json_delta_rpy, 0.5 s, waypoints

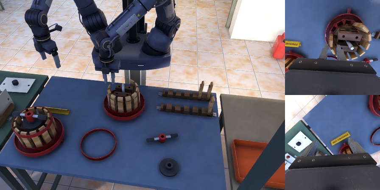R 342 -372 248, 0 0 -100, 56 83 0, 100. L 393 -83 179, 0 -1 -100, 10 99 -1, 26. Base. Camera 1242 119 931, -71 -3 -70, -5 100 0

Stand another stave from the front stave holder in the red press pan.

{"right": {"position": {"x": 0.2, "y": 0.5, "z": -0.1}}, "left": {"position": {"x": -27.7, "y": 182.3, "z": 5.0}, "rotation": {"roll": 0.1, "pitch": 0.0, "yaw": 0.0}, "grip": 0.27}, "base": {"forward": 0.0, "left": 0.1, "turn_left": 0.0}}
